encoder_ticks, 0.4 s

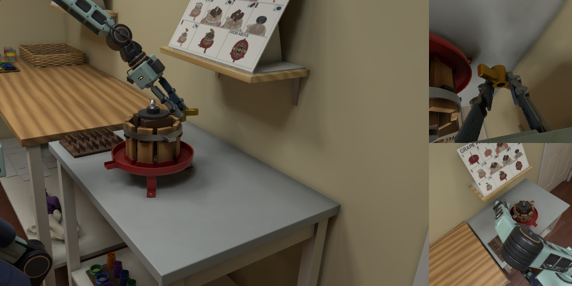R joints 122 -42 122 113 15 13 -124, 616 -1 157, 54 -37 -75, 73 65 21, 29. Torso joints 295. Base. Camera 19 -1106 550, 51 77 -37, 84 -54 5
3435,1570,3437,3331,2220,2199,642,29,295,0,0,2048

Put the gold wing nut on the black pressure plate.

3309,1591,3241,3309,2179,2443,738,20,295,0,0,2048
